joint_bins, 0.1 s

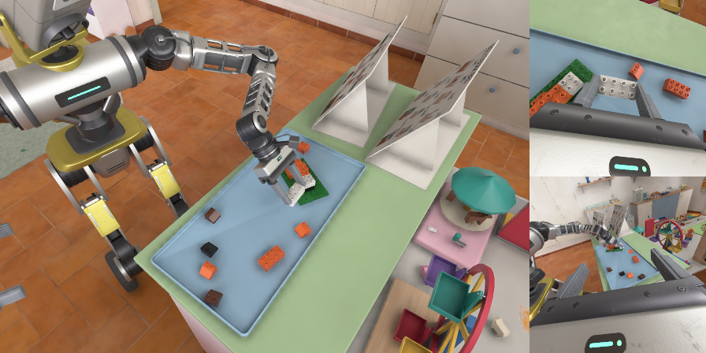R joints 44 48 -5 89 -53 89 -51, 456 -239 343, 10 98 -17, 99 -10 3, 110. L joints 49 64 -60 117 -145 74 69, 501 309 85, 62 16 -77, 25 -97 0, 62. Torso joints 321. Base. Camera 856 -93 774, -49 42 -76, 65 76 0

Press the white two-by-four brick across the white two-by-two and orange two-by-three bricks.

128 128 128 128 128 128 128 255 129 126 129 127 125 139 139 122 128 128 128 128
